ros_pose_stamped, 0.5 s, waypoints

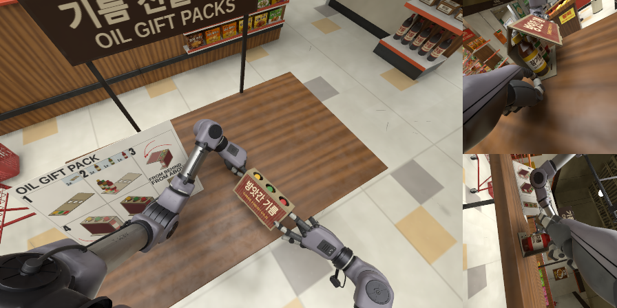R 419 -110 42, 59 55 -60, -30 83 47, 0, tips 57 103 74, 31 145 93, 5 41 64, -20 142 101, -27 36 54. L 490 162 -4, -3 -18 -98, -6 98 -18, 0, tips 33 -78 94, 27 -112 121, 5 -40 64, -11 -37 59, -27 -36 55. Base. Head 30 62. Camera 217 32 713, 41 23 -88, 50 -87 0
right_pose: {position: {x: 0.4192, y: -0.1101, z: 0.0424}, orientation: {x: -0.056, y: 0.892, z: 0.285, w: 0.347}}
right_gripper: {position: 0.0000}
right_thumb: {thumb_x: 0.0569, thumb_y: 0.1035, thumb_z: 0.0743}
right_index: {index_x: 0.0306, index_y: 0.1453, index_z: 0.0928}
right_middle: {middle_x: 0.0050, middle_y: 0.0405, middle_z: 0.0637}
right_ring: {ring_x: -0.0198, ring_y: 0.1423, ring_z: 0.1008}
right_little: {little_x: -0.0269, little_y: 0.0364, little_z: 0.0544}
left_pose: {position: {x: 0.4902, y: 0.1615, z: -0.0037}, orientation: {x: 0.027, y: -0.995, z: 0.092, w: 0.020}}
left_gripper: {position: 0.0000}
left_thumb: {thumb_x: 0.0329, thumb_y: -0.0779, thumb_z: 0.0944}
left_index: {index_x: 0.0266, index_y: -0.1117, index_z: 0.1206}
left_middle: {middle_x: 0.0050, middle_y: -0.0402, middle_z: 0.0641}
left_ring: {ring_x: -0.0112, ring_y: -0.0374, ring_z: 0.0586}
left_little: {little_x: -0.0268, little_y: -0.0361, little_z: 0.0547}
base: {forward: 0.0000, left: 0.0000, turn_left: 0.000}
head: {pan: 0.522, tilt: 1.081}

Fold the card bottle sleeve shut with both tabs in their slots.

right_pose: {position: {x: 0.4341, y: -0.1200, z: 0.0444}, orientation: {x: -0.115, y: 0.851, z: 0.202, w: 0.470}}
right_thumb: {thumb_x: 0.0571, thumb_y: 0.1036, thumb_z: 0.0742}
right_index: {index_x: 0.0466, index_y: 0.1393, index_z: 0.0988}
right_middle: {middle_x: 0.0050, middle_y: 0.0402, middle_z: 0.0643}
right_ring: {ring_x: -0.0389, ring_y: 0.1447, ring_z: 0.0924}
right_little: {little_x: -0.0270, little_y: 0.0357, little_z: 0.0549}
left_pose: {position: {x: 0.4869, y: 0.1661, z: -0.0158}, orientation: {x: 0.033, y: -0.997, z: 0.060, w: 0.021}}
left_thumb: {thumb_x: 0.0329, thumb_y: -0.0778, thumb_z: 0.0945}
left_index: {index_x: 0.0236, index_y: -0.0778, index_z: 0.1257}
left_middle: {middle_x: 0.0050, middle_y: -0.0393, middle_z: 0.0642}
left_ring: {ring_x: -0.0116, ring_y: -0.0372, ring_z: 0.0593}
left_little: {little_x: -0.0267, little_y: -0.0361, little_z: 0.0546}
base: {forward: 0.0000, left: 0.0001, turn_left: 0.000}
